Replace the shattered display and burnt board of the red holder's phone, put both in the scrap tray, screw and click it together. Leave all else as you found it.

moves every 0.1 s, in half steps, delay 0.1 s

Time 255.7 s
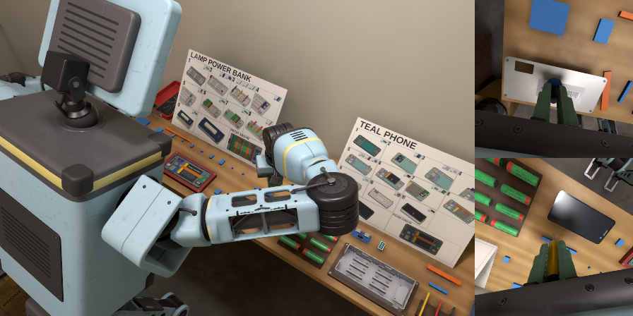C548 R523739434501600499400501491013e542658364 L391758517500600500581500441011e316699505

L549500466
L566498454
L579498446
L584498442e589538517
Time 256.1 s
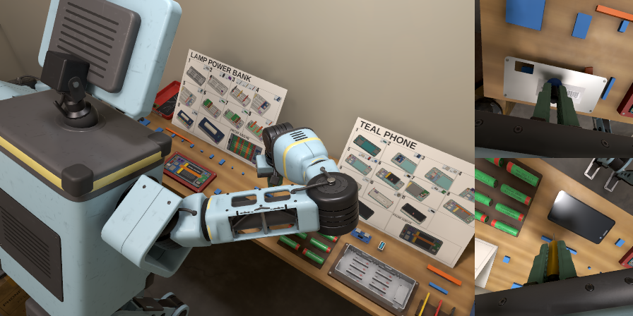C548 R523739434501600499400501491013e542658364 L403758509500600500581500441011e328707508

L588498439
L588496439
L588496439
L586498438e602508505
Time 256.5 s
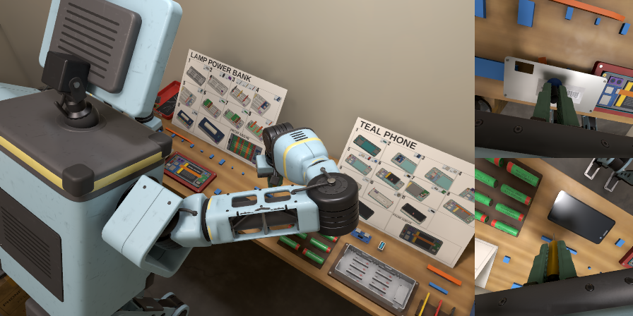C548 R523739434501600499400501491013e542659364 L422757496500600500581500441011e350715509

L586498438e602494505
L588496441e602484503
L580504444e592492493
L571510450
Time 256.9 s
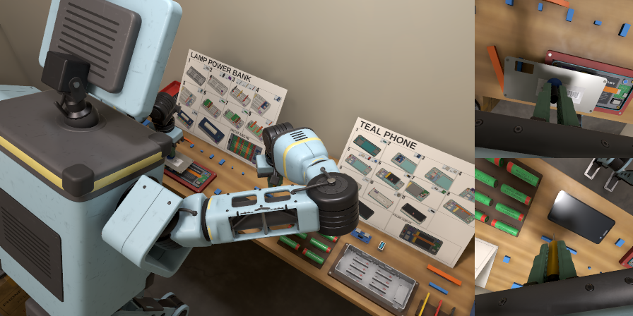C548 R523739434501600499400501491013e542659364 L440757484500600500581500441011e371713509

L553512462
L533510476
L516508488
hold
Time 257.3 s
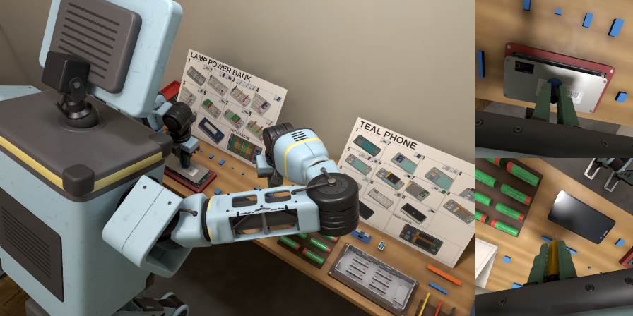C548 R523739434501600499400501491013e542659364 L450760477500600500581500441011e380715506

hold
hold
L500504500
L498510502
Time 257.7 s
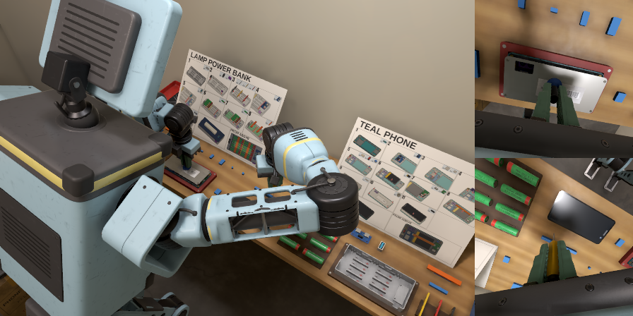C548 R523739434501600499400501491013e542659364 L450760476500600500581500441011e380715506

L498512502
L498508502
L500506500
L500504500
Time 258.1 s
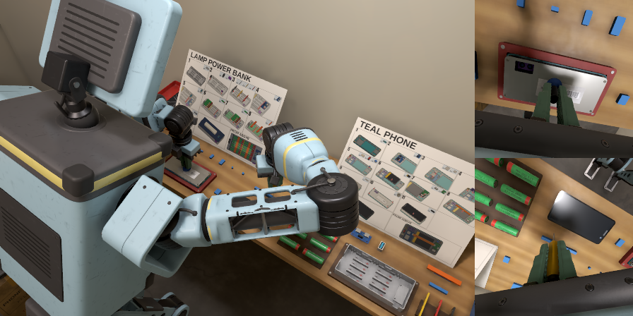C548 R523739434501600499400501491013e542659364 L450762477500600500581500441011e379716506

L500502500
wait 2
L500502500
hold
L500502500
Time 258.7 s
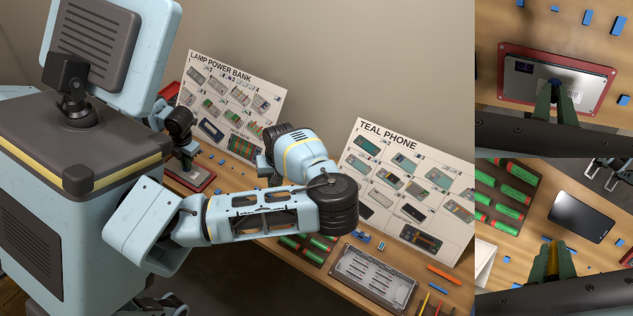C548 R523739434501600499400501491013e542659364 L450763477500600500581500441011e379716505

L500502500
L500504500
hold
hold
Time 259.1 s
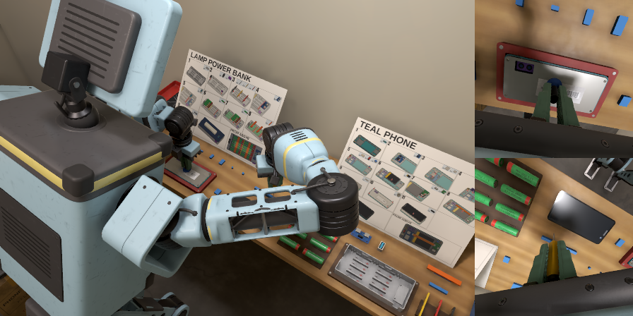C548 R523739434501600499400501491013e542659364 L450763477500600500581500441011e379716505

hold
L500500500
L500502500
hold
L500502500
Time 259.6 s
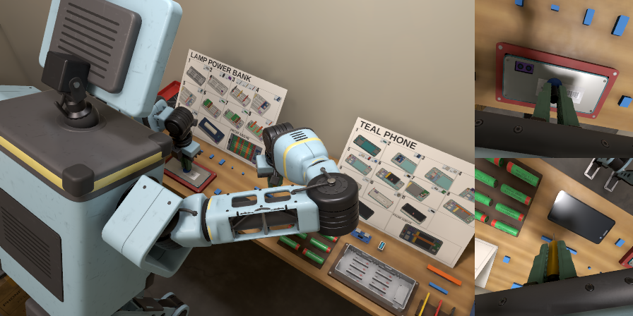C548 R523739434501600499400501491013e542659364 L450764477500600500581500441011e379717505

L500502500
L500502500
L500504500
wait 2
L500504500493502493490
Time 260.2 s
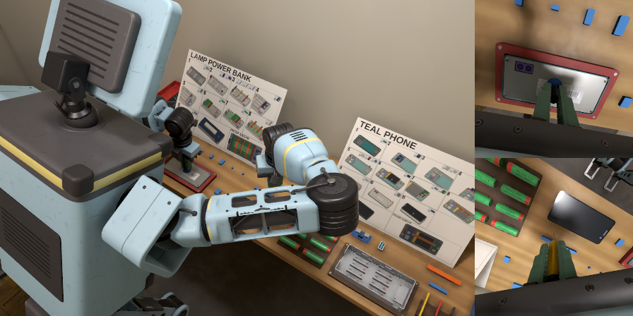C548 R523739434501600499400501491013e542659364 L450764477500600500581500441011e379717505

L498502502488502484500
L498502504484500480500
L496502503485500478500
L496502501483500478500
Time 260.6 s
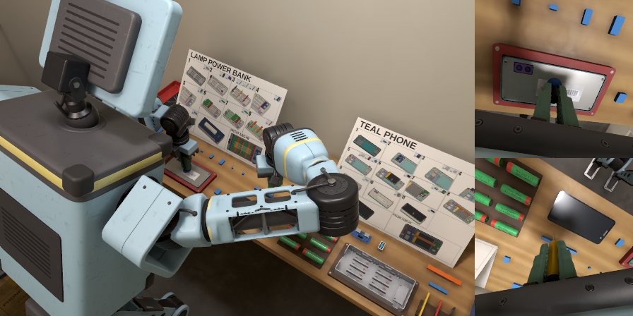C548 R523739434501600499400501491013e542659364 L450763477510599492580487442010e371718506

L498502502484500480500
L498500502490500487500
hold
L500502500
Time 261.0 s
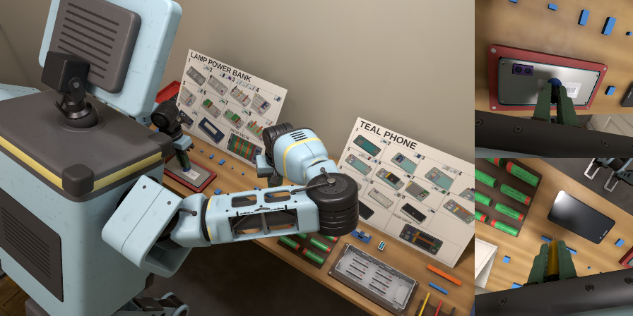C548 R523739434501600499400501491013e542659364 L449763477522596483578472443010e364720506

hold
hold
L500496500
L500490500
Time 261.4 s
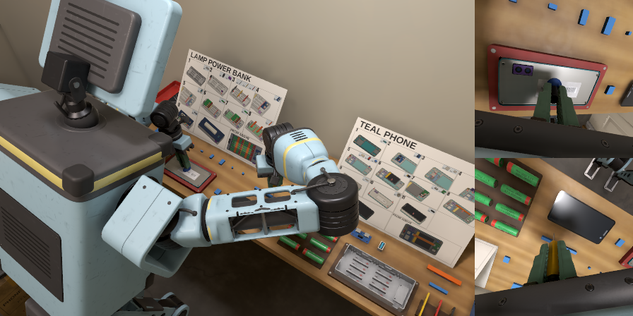C548 R523739434501600499400501491013e542659364 L449763477522596483578472443010e364720506

L502486500507500509500
L500484500514500518500
L498476504521500529500e563468508
R498500502 L486472514524500533500
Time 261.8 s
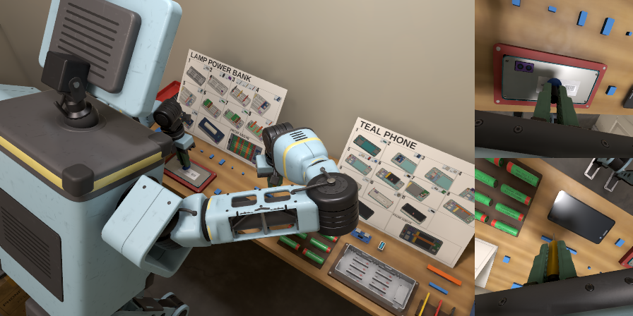C548 R523739434501600499400501491013e542659364 L449759478510599492580487441010e372716507

R487500510 L458476543517500522500
R469502522 L429488568
R445500539 L413490582500500502500
R427500551 L413490582
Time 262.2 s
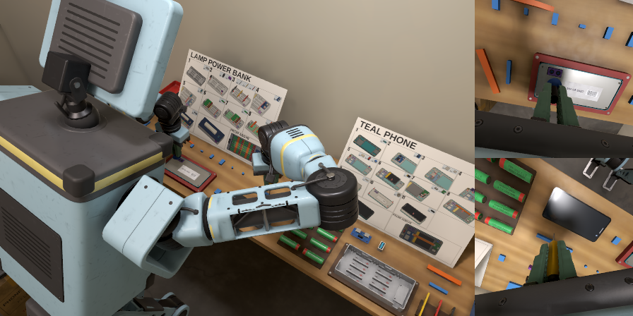C548 R518739438501600499400501492013e542658368 L439756488500600499581499441010e369712510

R418502558e482486593 L415492582
R411502563e475486600 L417492582
R407500565e469492599 L417492580e407462502
R407500563e464498596 L415492580e412460497
